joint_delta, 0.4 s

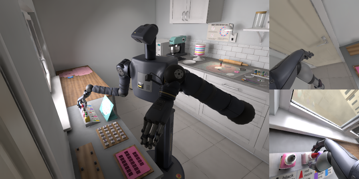R joints -18 24 57 96 26 -67 5, 260 -681 99, 0 0 -100, 60 -80 0, 35, tips 15 22 125, 24 72 125, 7 72 125, -10 40 66, -22 39 60. L joints 71 71 -37 122 76 -97 42, 465 324 474, 0 0 -100, -100 0 0, 96, tips 15 12 123, 21 -106 124, 4 -106 125, -13 -107 122, -28 -104 102. Torso joints 801. Base. Camera 809 578 860, -64 -63 -44, -67 74 -7

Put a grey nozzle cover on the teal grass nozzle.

R508497499503480493519501t500500500i500499501m500500501r500500500l500500500 B500500500
